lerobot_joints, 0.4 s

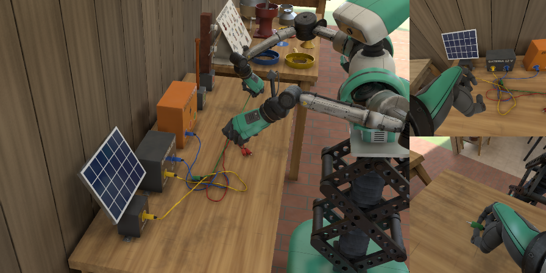R joints 105 42 -113 87 -85 102 48, 486 -306 869, 27 -38 -88, -96 -9 -26, 3, tips 19 33 106, 18 57 108, 7 46 62, -10 43 56, -22 42 50. L joints 67 116 -48 125 100 -51 50, 423 397 1077, 17 -39 -91, -91 -42 1, 15, tips 17 -26 107, 17 -68 108, 7 -44 74, -10 -40 66, -22 -39 60. Torso joints 231. Base. Camera 258 1546 1807, 20 -82 -53, -97 -23 0
{"right_j1.pos": 104.6, "right_j2.pos": 42.5, "right_j3.pos": -113.2, "right_j4.pos": 86.9, "right_j5.pos": -85.0, "right_j6.pos": 102.1, "right_j7.pos": 48.3, "right_grip.pos": 3, "right_thumb_x.pos": 18.7, "right_thumb_y.pos": 33.3, "right_thumb_z.pos": 106.5, "right_index_x.pos": 18.3, "right_index_y.pos": 57.3, "right_index_z.pos": 108.2, "right_middle_x.pos": 6.7, "right_middle_y.pos": 45.6, "right_middle_z.pos": 62.1, "right_ring_x.pos": -10.4, "right_ring_y.pos": 43.5, "right_ring_z.pos": 55.5, "right_little_x.pos": -21.8, "right_little_y.pos": 42.4, "right_little_z.pos": 50.2, "left_j1.pos": 67.2, "left_j2.pos": 116.5, "left_j3.pos": -48.4, "left_j4.pos": 125.1, "left_j5.pos": 100.3, "left_j6.pos": -50.8, "left_j7.pos": 50.5, "left_grip.pos": 15, "left_thumb_x.pos": 17.2, "left_thumb_y.pos": -26.1, "left_thumb_z.pos": 106.6, "left_index_x.pos": 17.1, "left_index_y.pos": -68.0, "left_index_z.pos": 107.7, "left_middle_x.pos": 6.5, "left_middle_y.pos": -43.7, "left_middle_z.pos": 73.7, "left_ring_x.pos": -9.7, "left_ring_y.pos": -40.1, "left_ring_z.pos": 65.6, "left_little_x.pos": -21.6, "left_little_y.pos": -39.1, "left_little_z.pos": 59.7, "t1.pos": 230.7, "forward.pos": 0.0, "left.pos": 0.0, "turn_left.pos": 0.0}

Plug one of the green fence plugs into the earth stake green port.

{"right_j1.pos": 104.7, "right_j2.pos": 43.6, "right_j3.pos": -113.4, "right_j4.pos": 87.2, "right_j5.pos": -85.4, "right_j6.pos": 102.1, "right_j7.pos": 47.5, "right_grip.pos": 0, "right_thumb_x.pos": 19.5, "right_thumb_y.pos": 40.9, "right_thumb_z.pos": 102.8, "right_index_x.pos": 20.4, "right_index_y.pos": 47.6, "right_index_z.pos": 103.2, "right_middle_x.pos": 6.7, "right_middle_y.pos": 45.1, "right_middle_z.pos": 62.4, "right_ring_x.pos": -10.1, "right_ring_y.pos": 42.8, "right_ring_z.pos": 55.9, "right_little_x.pos": -21.7, "right_little_y.pos": 42.0, "right_little_z.pos": 50.5, "left_j1.pos": 67.2, "left_j2.pos": 116.5, "left_j3.pos": -48.3, "left_j4.pos": 125.2, "left_j5.pos": 100.2, "left_j6.pos": -50.8, "left_j7.pos": 50.6, "left_grip.pos": 16, "left_thumb_x.pos": 17.3, "left_thumb_y.pos": -26.1, "left_thumb_z.pos": 106.6, "left_index_x.pos": 17.0, "left_index_y.pos": -67.9, "left_index_z.pos": 107.7, "left_middle_x.pos": 6.5, "left_middle_y.pos": -43.8, "left_middle_z.pos": 73.7, "left_ring_x.pos": -9.8, "left_ring_y.pos": -40.0, "left_ring_z.pos": 65.6, "left_little_x.pos": -21.4, "left_little_y.pos": -39.1, "left_little_z.pos": 59.7, "t1.pos": 230.7, "forward.pos": 0.0, "left.pos": -0.1, "turn_left.pos": 0.0}
